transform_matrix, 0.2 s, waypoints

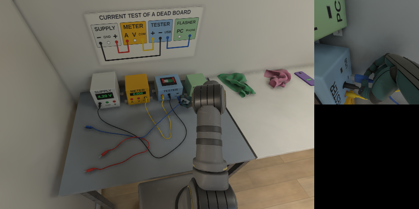R 586 -86 55, 66 75 -9, -15 2 -99, 0, tips 13 30 91, 16 47 93, 5 38 53. Base. Camera 17 144 700, 64 -12 -76, -18 -98 0
matrix: 0.741 -0.150 0.655 0.586 -0.661 0.016 0.751 -0.086 -0.123 -0.989 -0.087 0.055; gripper: 0.000; thumb: 0.013 0.030 0.091; index: 0.016 0.047 0.093; middle: 0.005 0.038 0.053
base: 0.000 0.000 0.000

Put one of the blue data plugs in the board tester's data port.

matrix: 0.734 -0.152 0.662 0.599 -0.666 0.031 0.745 -0.093 -0.134 -0.988 -0.078 0.049; gripper: 0.001; thumb: 0.018 0.053 0.074; index: 0.021 0.024 0.073
base: 0.000 -0.001 0.000
